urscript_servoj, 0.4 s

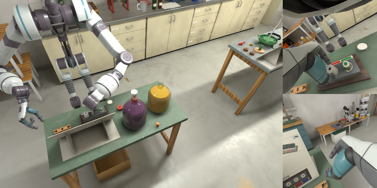R joints -9 47 -2 127 11 -51 96, 543 -345 164, 46 47 -75, 72 -70 0, 24, tips 21 27 153, 22 89 155, 8 54 93. L joints 65 24 -73 85 91 -102 -111, 540 26 96, 0 0 -100, 99 16 0, 18, tips 22 -30 153, 24 -82 155, 9 -55 79. Torso joints 549. Base. Camera 1442 -16 1185, -60 31 -74, 45 89 1
servoj([-0.1515, 0.8178, -0.0283, 2.2143, 0.1984, -0.8846, 1.6690]) # right
rq_move(204) # right
set_thumb([0.021, 0.027, 0.153]) # right
set_index([0.022, 0.089, 0.155]) # right
set_middle([0.008, 0.054, 0.093]) # right
servoj([1.1307, 0.4173, -1.2765, 1.4776, 1.5894, -1.7762, -1.9434]) # left
rq_move(216) # left
set_thumb([0.022, -0.030, 0.153]) # left
set_index([0.024, -0.082, 0.155]) # left
set_middle([0.009, -0.055, 0.079]) # left
set_torso([0.549])
set_base([0.000, 0.000, 0.0000])

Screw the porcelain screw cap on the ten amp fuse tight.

servoj([-0.1520, 0.8170, -0.0278, 2.2172, 0.1960, -0.8864, 1.6694]) # right
rq_move(203) # right
servoj([1.0403, 0.5180, -1.1629, 1.5749, 1.5899, -1.5258, -1.5316]) # left
rq_move(207) # left
set_thumb([0.022, -0.027, 0.153]) # left
set_index([0.024, -0.085, 0.154]) # left
set_middle([0.009, -0.054, 0.079]) # left
set_base([0.000, 0.000, 0.0002])
